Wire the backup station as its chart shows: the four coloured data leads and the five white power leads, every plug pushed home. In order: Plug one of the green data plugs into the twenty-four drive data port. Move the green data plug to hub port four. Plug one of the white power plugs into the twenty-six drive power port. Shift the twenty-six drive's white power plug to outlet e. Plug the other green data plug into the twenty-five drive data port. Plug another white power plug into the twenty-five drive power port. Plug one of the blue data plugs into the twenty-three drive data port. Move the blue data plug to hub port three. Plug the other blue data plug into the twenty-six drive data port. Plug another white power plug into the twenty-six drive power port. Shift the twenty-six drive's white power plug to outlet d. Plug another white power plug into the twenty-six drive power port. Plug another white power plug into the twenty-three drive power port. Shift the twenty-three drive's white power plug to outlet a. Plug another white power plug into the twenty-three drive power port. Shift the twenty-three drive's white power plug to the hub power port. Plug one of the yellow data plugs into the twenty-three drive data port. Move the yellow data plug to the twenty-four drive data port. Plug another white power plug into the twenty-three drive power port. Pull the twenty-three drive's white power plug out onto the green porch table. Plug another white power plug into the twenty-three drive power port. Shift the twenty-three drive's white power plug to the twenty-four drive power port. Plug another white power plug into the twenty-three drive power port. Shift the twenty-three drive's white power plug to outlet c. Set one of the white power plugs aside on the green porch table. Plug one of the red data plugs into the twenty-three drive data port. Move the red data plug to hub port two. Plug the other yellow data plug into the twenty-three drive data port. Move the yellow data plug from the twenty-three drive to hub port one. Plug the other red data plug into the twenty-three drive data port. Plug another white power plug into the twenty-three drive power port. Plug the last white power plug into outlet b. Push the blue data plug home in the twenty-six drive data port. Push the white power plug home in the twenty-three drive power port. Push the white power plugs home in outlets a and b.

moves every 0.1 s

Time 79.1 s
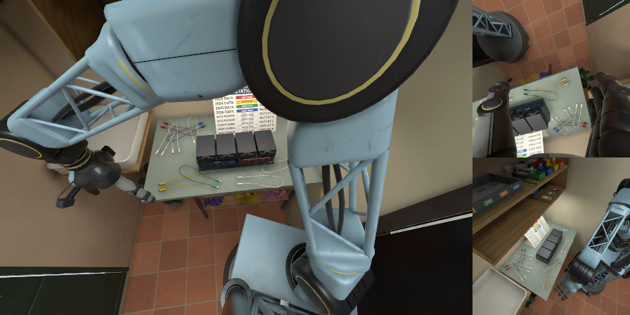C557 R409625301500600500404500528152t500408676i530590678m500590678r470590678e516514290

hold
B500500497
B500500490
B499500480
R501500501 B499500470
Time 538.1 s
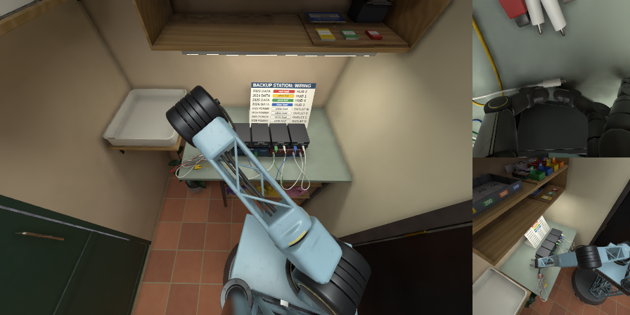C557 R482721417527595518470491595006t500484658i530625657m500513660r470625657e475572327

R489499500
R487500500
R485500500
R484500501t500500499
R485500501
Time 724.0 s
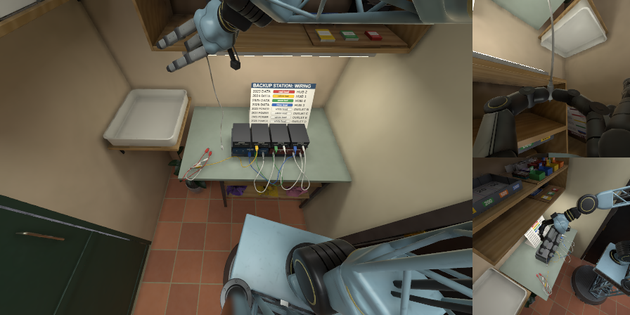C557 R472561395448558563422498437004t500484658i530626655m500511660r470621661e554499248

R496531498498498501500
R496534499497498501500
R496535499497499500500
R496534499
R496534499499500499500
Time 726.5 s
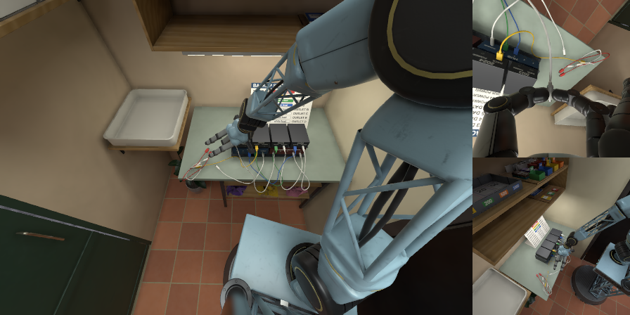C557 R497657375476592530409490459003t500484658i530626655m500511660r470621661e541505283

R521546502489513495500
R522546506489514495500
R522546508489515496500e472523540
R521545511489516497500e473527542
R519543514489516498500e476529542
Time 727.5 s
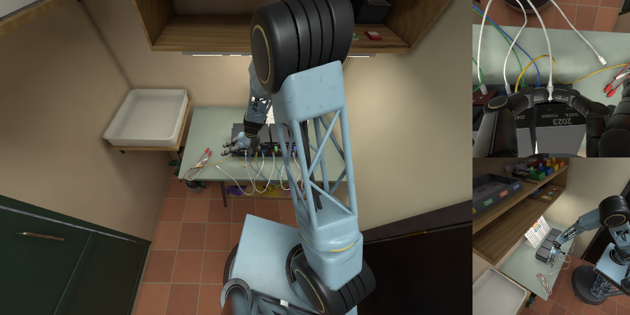C557 R512695388491599506400491503003t500484658i530626655m500511660r470621661e521529320

R501506509
hold
R500500500
R500500500501500500500
R500500500
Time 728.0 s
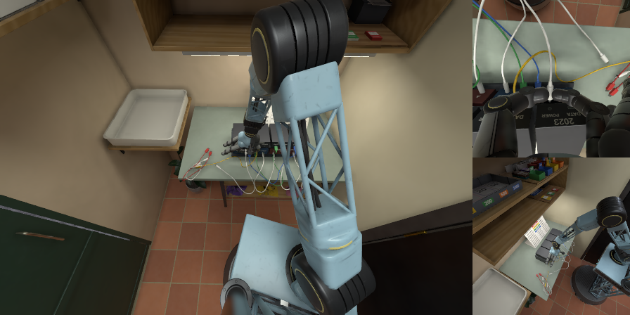C557 R512696390491599507400491503003t500484658i530626655m500511660r470621661e522531323

hold
hold
R500503510498500500500
R500506519497500500500
R500506517497500500500
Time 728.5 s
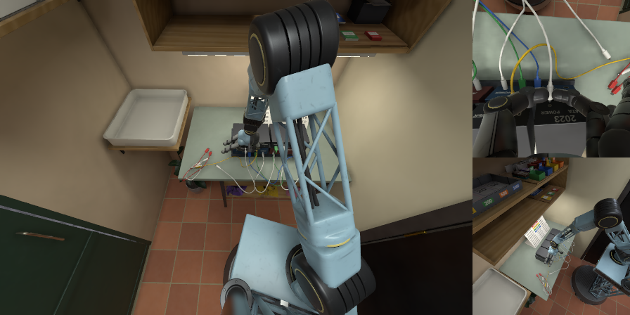C557 R512697395491600504400491503003t500484658i530626655m500511660r470621661e521533325

hold
hold
hold
hold
hold
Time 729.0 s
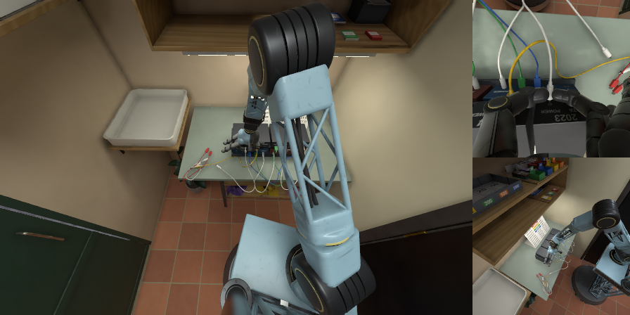C557 R512698395491600504400491503004t500484658i530626655m500511660r470621661e521534327

hold
R500499502497499500500
R500499503495498500500
R501500505496498500500
R501500506498499500500
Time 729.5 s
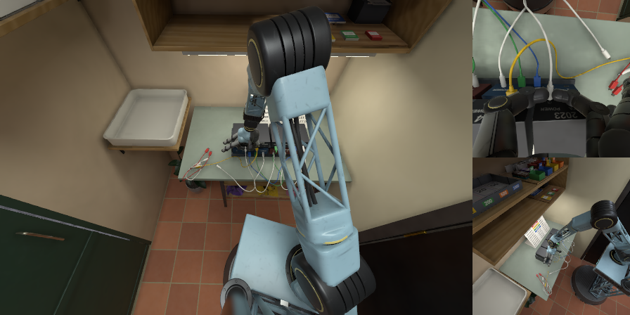C557 R512697397491600499400491502004t500484658i530626655m500511660r470621661e520536328

R500500505
R500500506
R500500507
R500500507
R500500508e495504502
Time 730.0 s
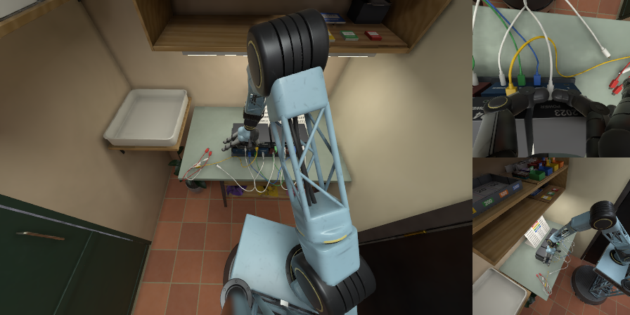C557 R512697398491600498400491502003t500484658i530626655m500511660r470621661e520537330

R500500509e495504502
R500500510e497504503
R500501509e499503503
Rr500506494e500503503
hold
R500500507r500506494
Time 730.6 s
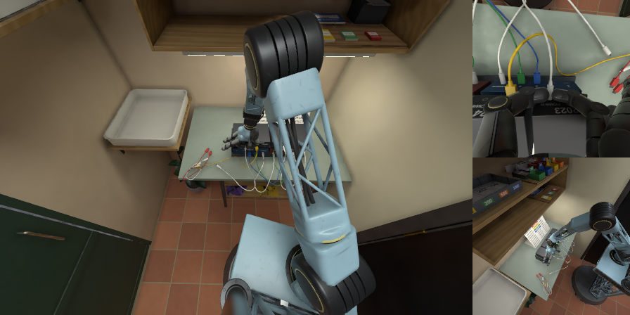C557 R512697400491600499400491502003t500484658i530626655m500511660r470622660e519538330

R500500505r500506494
R500500502
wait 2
R501500501t500512492m500480486r500503497
R501500500t500503498m500495497r500501499
Rt500499500m500500501r500501500
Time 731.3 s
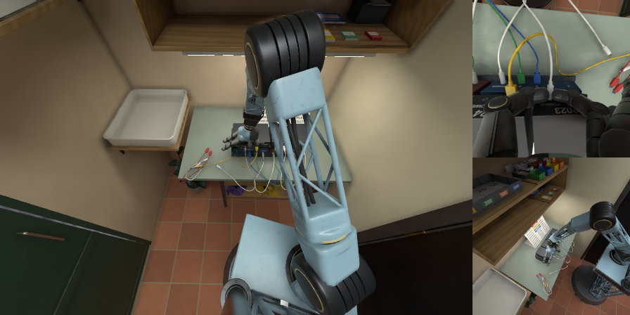C557 R512697399491600499400491502004t500484658i530626655m500511660r470622659e519537329

Rm500501500r500501500
R500498500t500498500m500501500
R501495499t500498500m500502500
R501489498t500495500m500504500
R501484496t500492500i500499501m500508500r500502498
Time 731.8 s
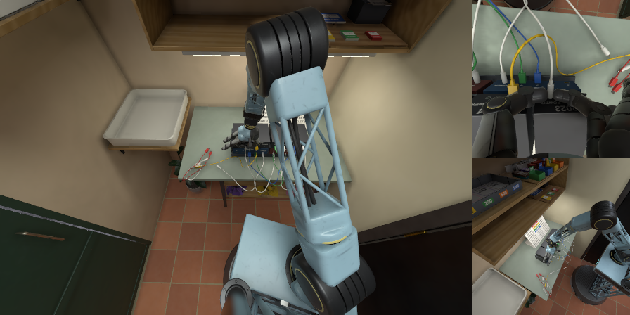C557 R512695398491600499400491502008t500482658i530626655m500513660r470621660e520536328

R502478495m500508500
R502475494t500496500r500503497
R502482496i500499501
R501493498m500502500r500504496
Rm500501500r500505496
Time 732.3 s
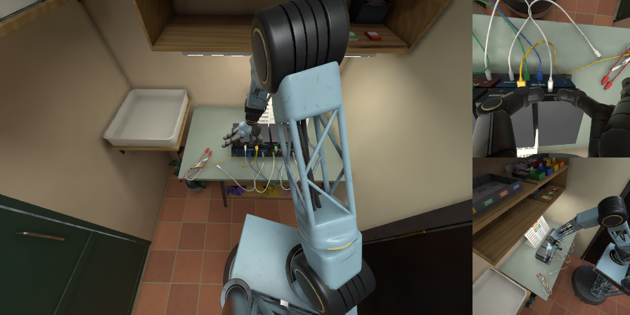C557 R513686396491600499400491501022t500476658i530625656m500521660r470621660e522530323

hold
R500500499
Rt500493508m500508507
Rt500474518m500529518
Rt500448520m500547519r500499500
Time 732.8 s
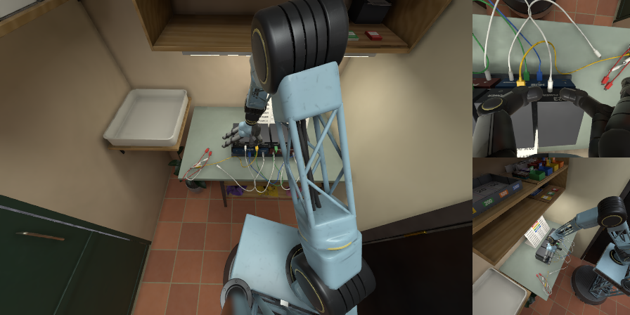C557 R513686396491600498400491502039t500469666i530625656m500530668r470626656e521530322

Rt500445512m500554511r500499501
Rt500454501m500538502
Rm500525497
Rt500487497
hold
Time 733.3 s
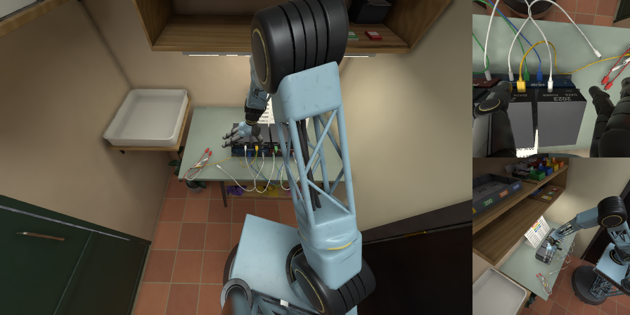C557 R513686396491600498400491502152t500409676i530625656m500588678r470625657e521530322

Rt500503500m500499499
Rm500489503
Rt500525508m500480506
Rt500528508m500480505
Rt500527507m500480504
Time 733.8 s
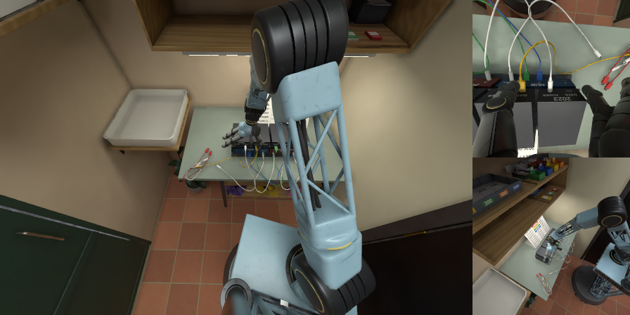C557 R513686396491600498400491502118t500430683i530625656m500570683r470625657e521530322

Rm500480503
Rt500510501m500480502
Rt500508500m500480501
Rt500508499m500484499
Rt500509499m500489499
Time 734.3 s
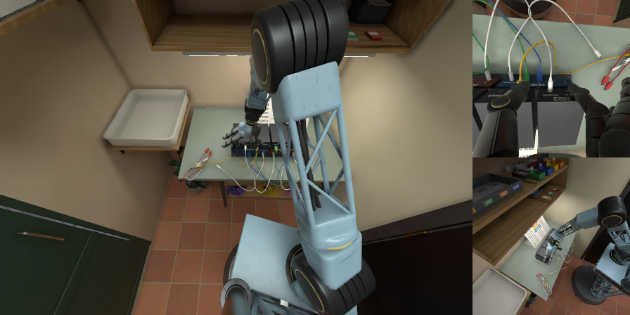C557 R513686396491600498400491502074t500445684i530625656m500543685r470625657e521530322

Rt500511498m500492498
Rt500512497m500493498
Rt500512497m500494498
Rt500527493m500481495
R500499498504501499500t500519494m500486495
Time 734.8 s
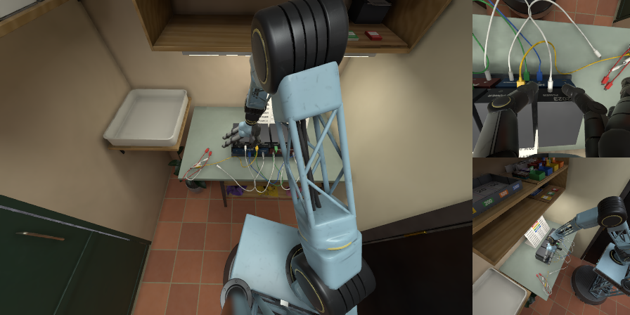C557 R513686396491600499400491502037t500467680i530625656m500527681r470625657e521530322

R500499497508502498500t500513495m500491496
R499498494513502498500
R498497493516503497500
R498497492518503497500
R498498491520502496500
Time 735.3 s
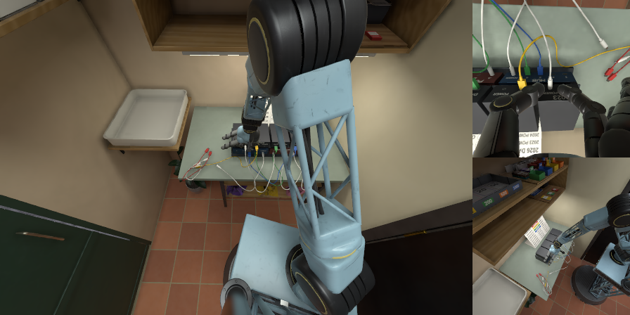C557 R512686394496597524400495505024t500475676i530625657m500523678r470625657e520524314

R499501493520501497500
R498504494520500497500
R499508497519500498500
R499510497518499498500e502506511
R500510499518498498500e504509517
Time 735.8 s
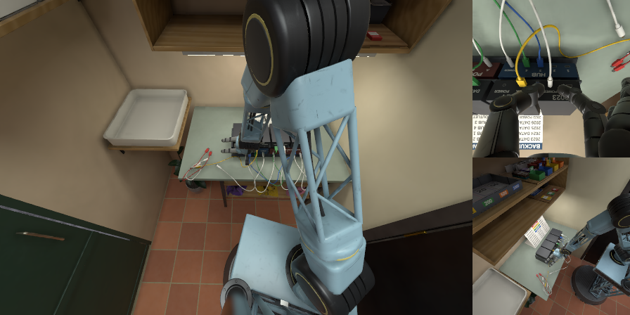C557 R512688393500584554400498504024t500475676i530625657m500523678r470625657e518523311

R501510499517497499500e501513520
R500509500515497500500e498515520
R499508500513497500500e495517520
R500508501511498500500e494517519
R500510502508498500500e494516517
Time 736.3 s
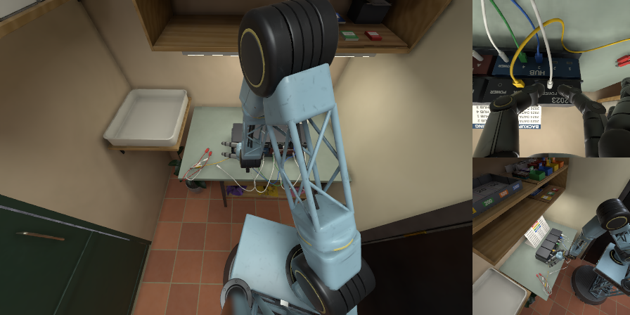C557 R512692393498570572400498499024t500475676i530625657m500523678r470625657e517530321

R500511503e495514514
R500509503
R500505502
R500502501
hold
R500500500
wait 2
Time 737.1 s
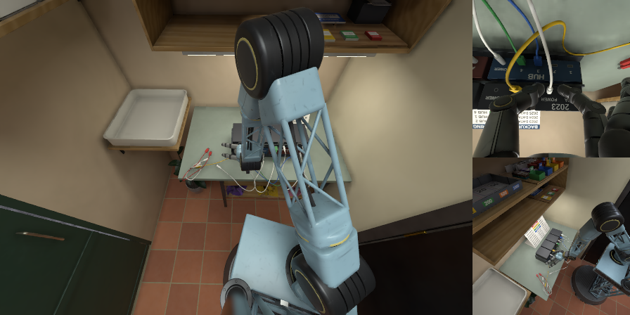C557 R512696395498568573400498498024t500475676i530625657m500523678r470625657e516535325

R501499499500500501500t500504500m500497500
R502499499t500505500m500495500
Rt500505500
Rt500505500m500495500
Rt500505500m500495500
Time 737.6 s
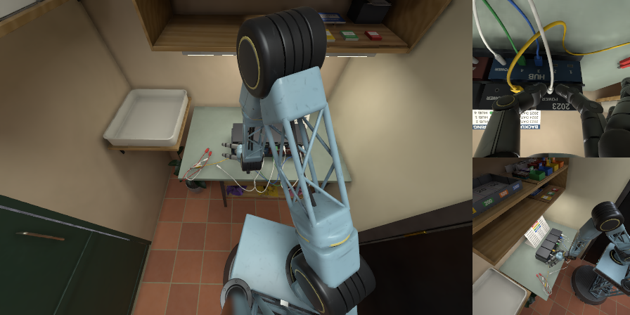C557 R512695394497568573400497498015t500480676i530625657m500518678r470625657e517535325

Rt500505500m500495500
Rt500499500m500495500
Rt500499500m500499500
Rt500512495i500497503m500483492r500498502
Rt500524489i500495505m500468482r500494505
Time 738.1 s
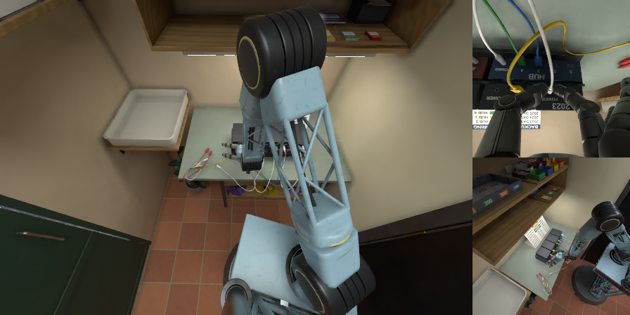C557 R512695394497568573400497498007t500483676i530624658m500512677r470624658e517535325

Rt500533483i500493506m500457472r500493506
Ri500492506r500492506
Rt500530484i500492506r500492506
Ri500492506r500492506
Ri500492505r500492505
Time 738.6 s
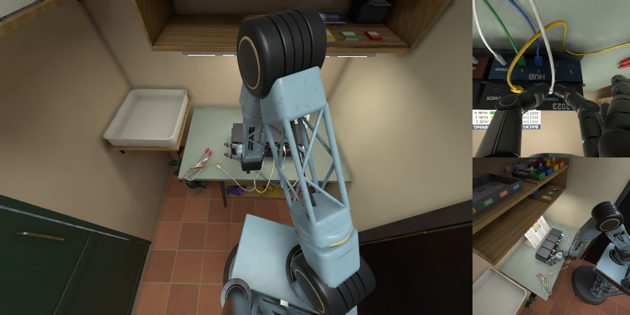C557 R512695395497568573400497498005t500485675i530612667m500512677r470612667e517535325

Ri500492505r500492505
Ri500513490r500513489
Ri500516488r500517487
Ri500516488
Ri500508493r500508493
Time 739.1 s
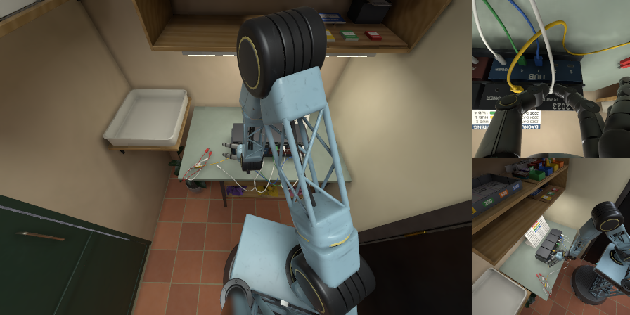C557 R512695394497568573400497498005t500485675i530624658m500512677r470624658e517535325

hold
hold
hold
hold
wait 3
R500500497
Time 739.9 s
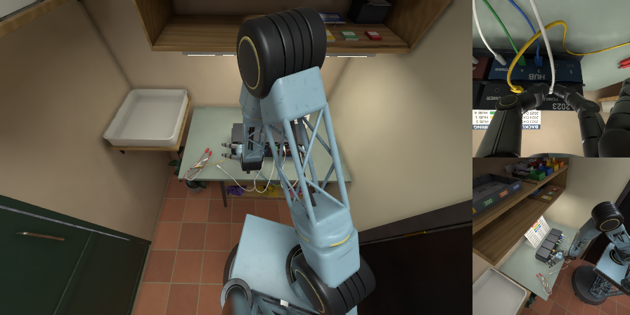C557 R512695394497568573400497498005t500485675i530627655m500512677r470626655e516535325

R500500494
R500500491
R500499488
R500499486
R500499488
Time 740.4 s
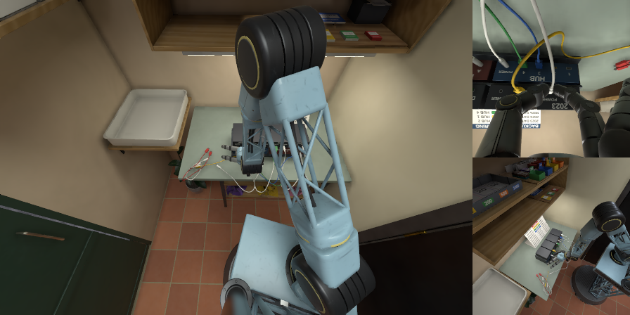C557 R512695390497568573400497498005t500485675i530627655m500513677r470626655e516534324

R500500493
hold
hold
hold
hold
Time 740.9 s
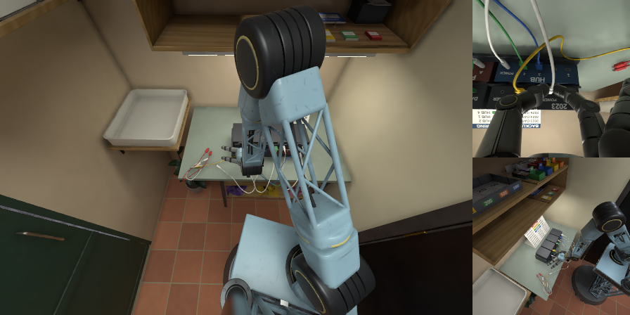C557 R512695389497568573400497498005t500485675i530627655m500513677r470626655e515534324

R500500500
hold
hold
hold
hold
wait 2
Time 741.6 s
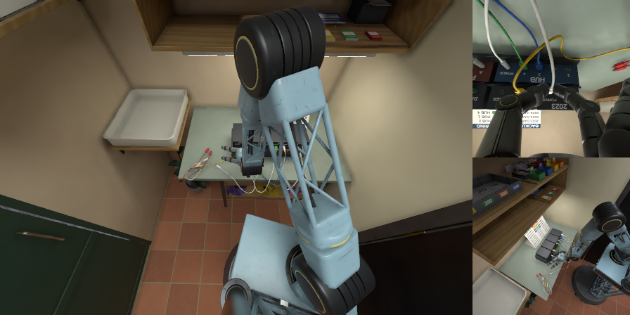C557 R512695389497568573400497498005t500485675i530627655m500513677r470626655e515534324

hold
hold
hold
R500494494498500501500
R501488488497500502500
R506482482495500502500
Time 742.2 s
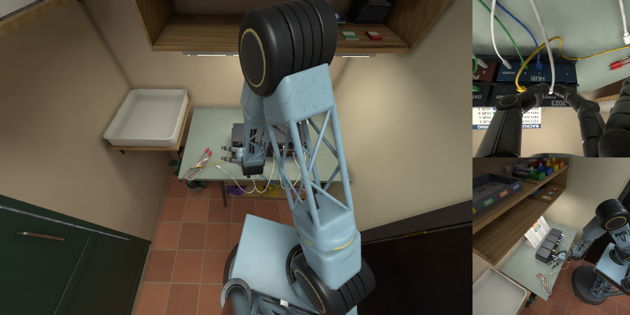C557 R512692386496570571400496498005t500485675i530627655m500513677r470626655e517531321

R513482482494499502500
R526487490493499503500
R538494499493499504500
R544499507493500503500
R544501508494500503500
